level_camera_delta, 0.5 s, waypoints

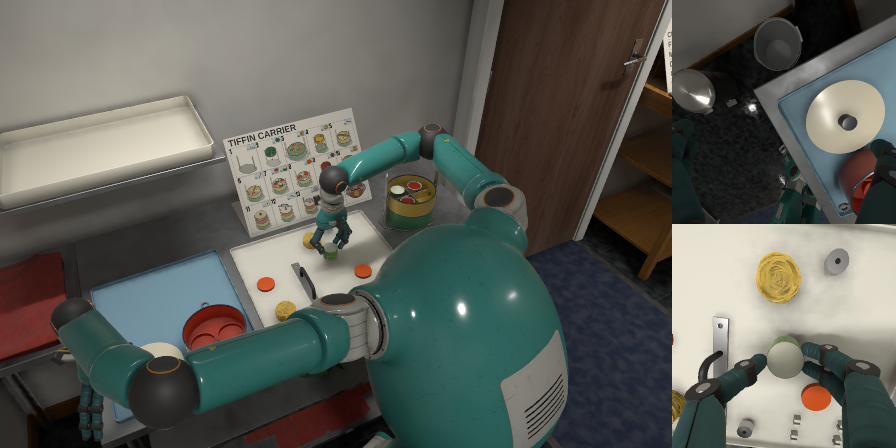R -27 981 1058, -6 100 5, 82 2 58, 37, tips 0 -27 145, 12 27 147, -12 27 146. L -460 934 578, 0 100 1, 8 -1 100, 126, tips 0 96 131, 12 -95 133, -12 -95 133. Base. Camera 1844, -1 65 76, 100 1 0

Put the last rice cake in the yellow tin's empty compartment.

R572457536495573499485t500504499i500498500m500497500 L500500500t500499501i500500500m500500500 B500500500
